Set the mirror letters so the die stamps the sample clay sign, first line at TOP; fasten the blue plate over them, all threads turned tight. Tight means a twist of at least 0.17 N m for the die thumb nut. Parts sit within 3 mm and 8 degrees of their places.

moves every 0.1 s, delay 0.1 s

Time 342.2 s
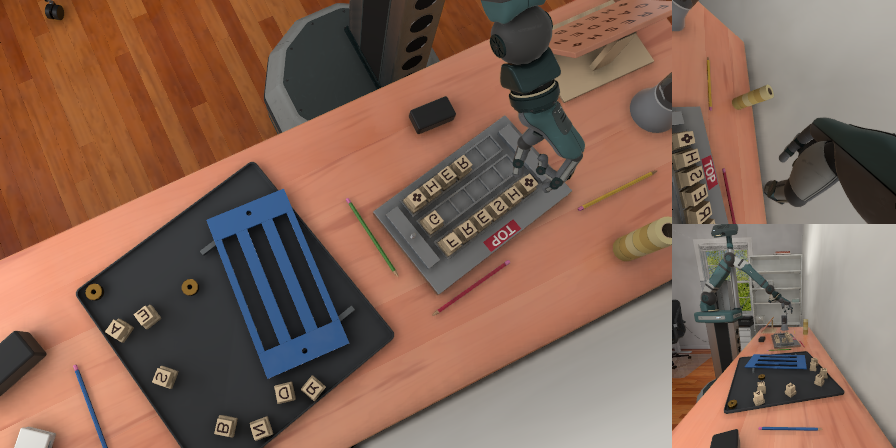C576 R583714322482589459585493448019t515523624i515571625m507543574e531615418

hold
hold
R499500501500500500500
B504500500
R500500500 B510500500
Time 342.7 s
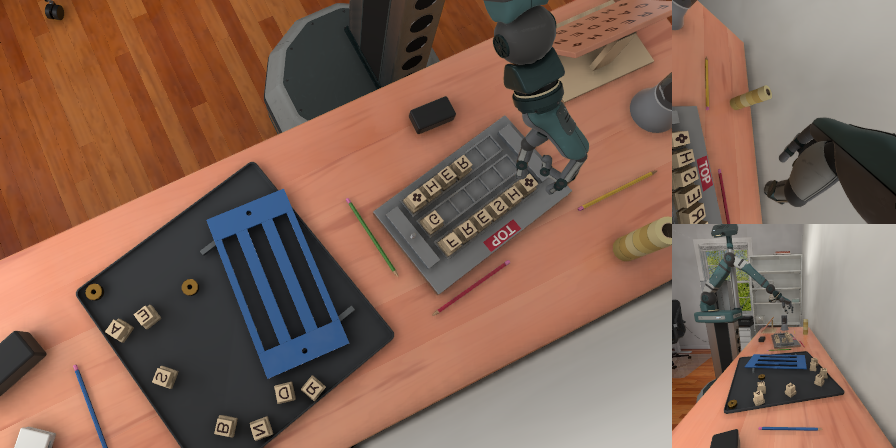C576 R584713322482589458586493449019t515523624i515571625m507543574e531615418

B518500500
B525500500
B532500500
B539500500
B546500500
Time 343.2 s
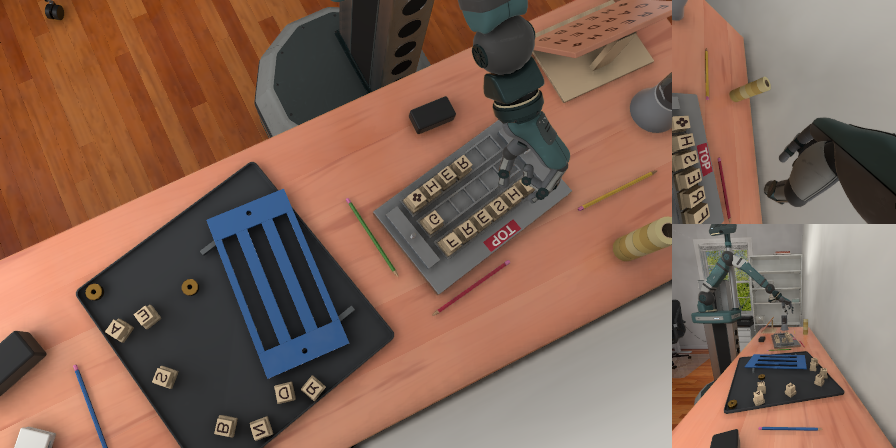C576 R575713317482589458586493449019t515523624i515571625m507543574e522615413

R499500500 B552500500
B557500500
B561500500
B566500500
B570500500
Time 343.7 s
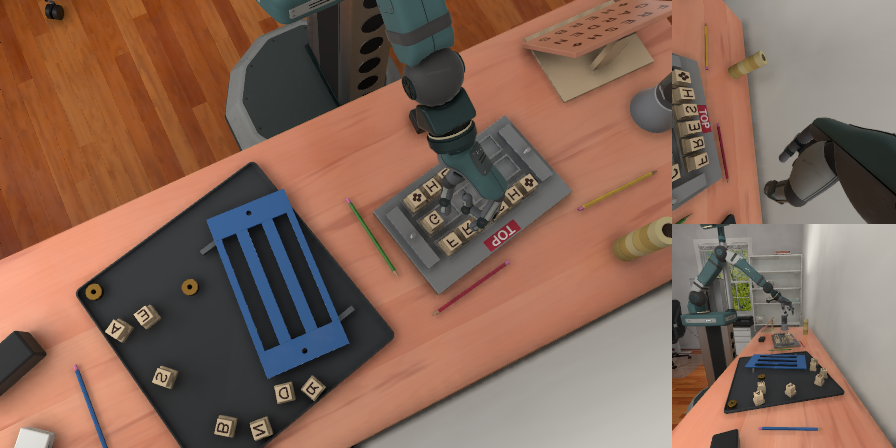C576 R551713306482589458586493449019t515523624i515571625m507543574e498615401

B573500500
B575500500
B576500500
B577500500
B577500500
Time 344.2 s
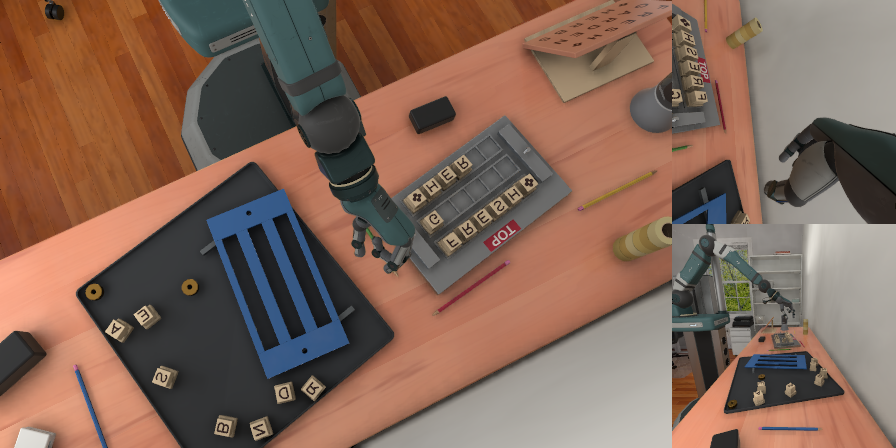C576 R518713289482589458586493449019t515523624i515571625m507543574e465615385

B577500500
B576500501
B573500500
B569500500
B565500500
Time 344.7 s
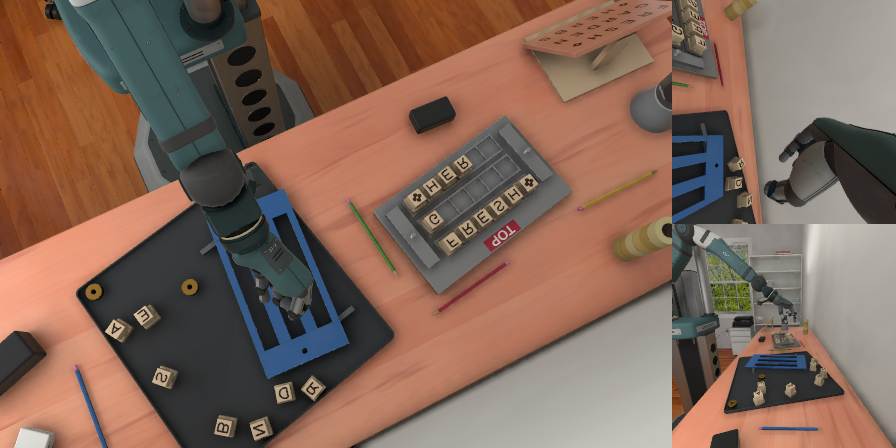C576 R483713271482589458586493449019t515523624i515571625m507543574e430615367

B562500500
B557500500
B551500500
B545500500
B539500500
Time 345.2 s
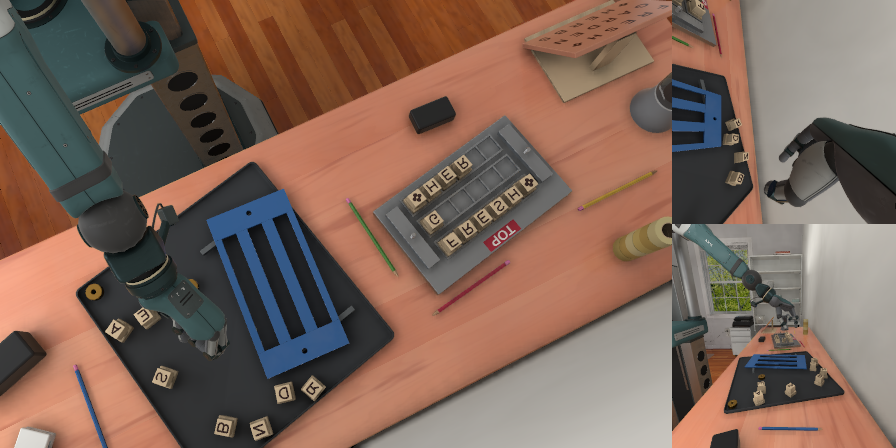C576 R455713258482589458586493449019t515523624i515571625m507543574e403615354

B532500500
B525500500
B517500500
B510500500
hold
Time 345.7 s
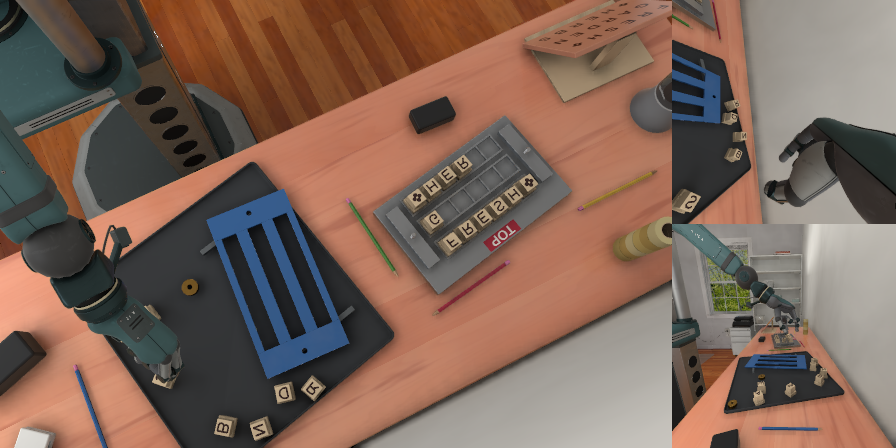C576 R442713251482589458586493449019t515523624i515571625m507543574e389615347

hold
hold
R503507496498498501500t501492500i500507500
R507515491496496502500
R514528484492493504500t500494500
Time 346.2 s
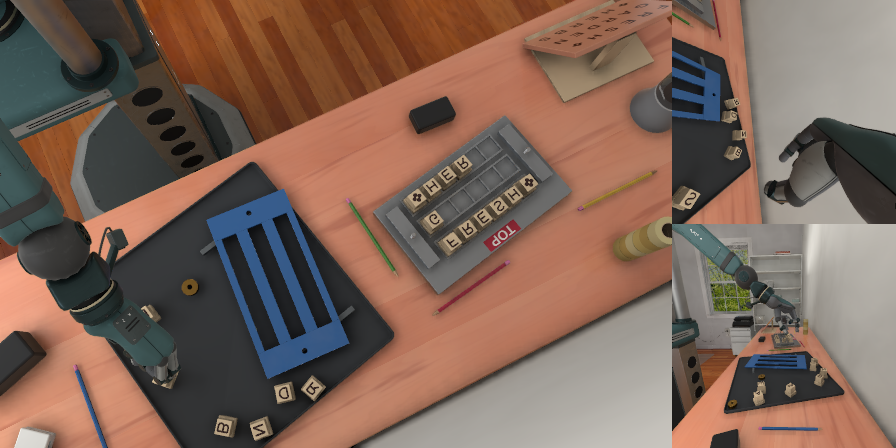C576 R441714250482588457586493450021t515522624i515572625m507543574e389616346

R519538478488490505500
R522549474485489506500
R524553471484488507500
R524554471484489507500
R523552474485490507500
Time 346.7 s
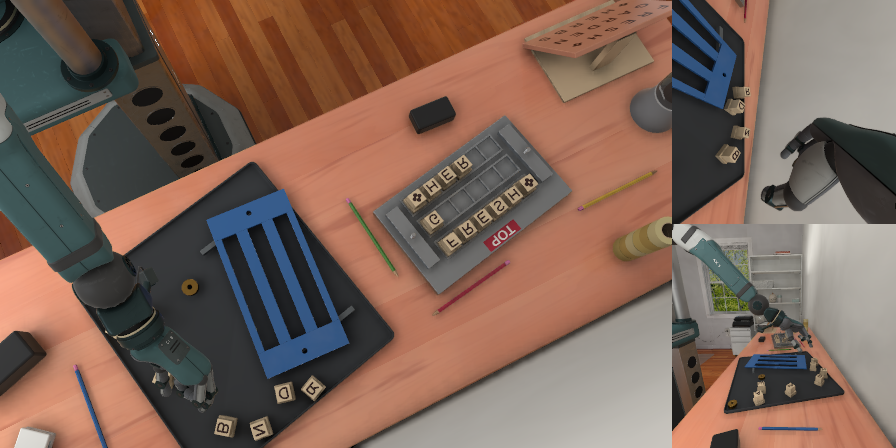C576 R451734238483576437594493466029t515516624i515578625m507543574e398633332

R518550480487492505500
R514545486491494504500
R508535492495497502500
R504525497
R501513500
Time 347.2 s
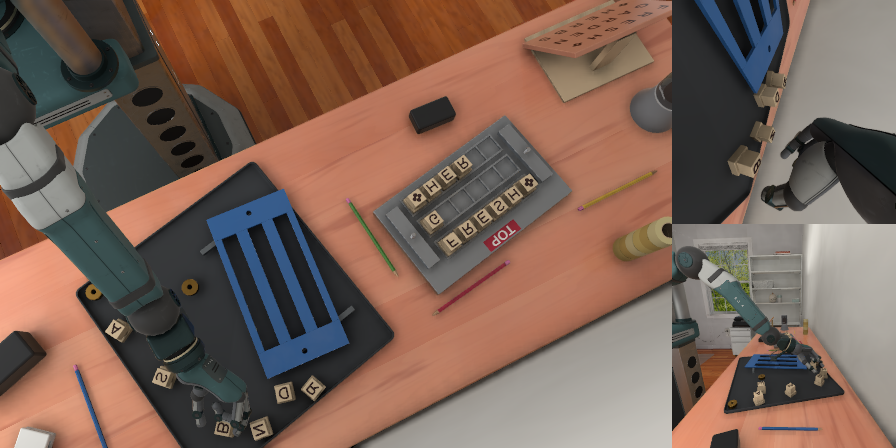C576 R459757228485562423598497479029t515516624i515578625m507543574e406657323

R500505501
R500500501
hold
Rt500507500i500495500
R500504500499500500500
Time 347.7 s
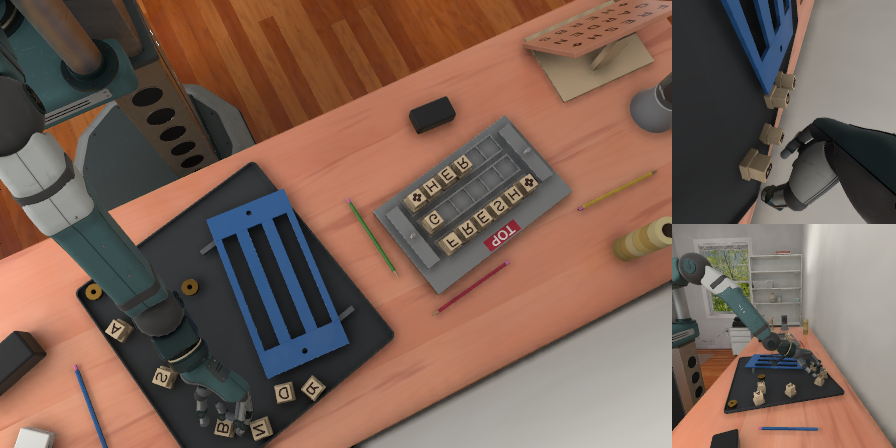C576 R459760228485562423598496479029t515516624i515578625m507543574e406660322

R500510499i500495500
R499513499498500500500t500505500i500495500
R499512499t500504500i500495500
R500507500t500504500i500495500
Rt500504500i500495500
